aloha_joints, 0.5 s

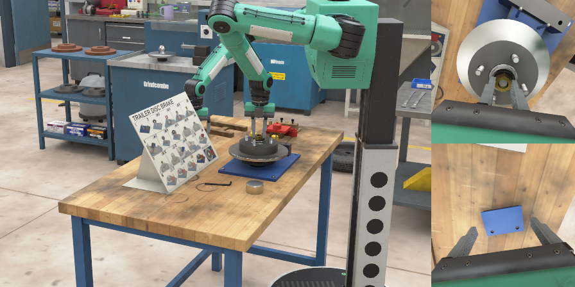R joints 77 43 -115 87 80 -55 -35, 587 -286 38, 1 1 -100, 100 -9 1, 104. L joints 102 -2 -135 123 73 -46 -152, 330 2 131, 1 0 -100, -99 15 -1, 29. Torso joints 837. Base. Camera 489 2236 806, 0 -95 -30, -100 0 0
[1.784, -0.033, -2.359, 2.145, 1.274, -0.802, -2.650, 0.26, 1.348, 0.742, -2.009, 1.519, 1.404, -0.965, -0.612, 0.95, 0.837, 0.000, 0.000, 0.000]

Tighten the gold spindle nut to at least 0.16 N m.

[1.783, -0.035, -2.354, 2.144, 1.280, -0.816, -2.618, 0.39, 1.348, 0.742, -2.009, 1.519, 1.404, -0.965, -0.612, 0.95, 0.837, 0.000, 0.000, 0.000]
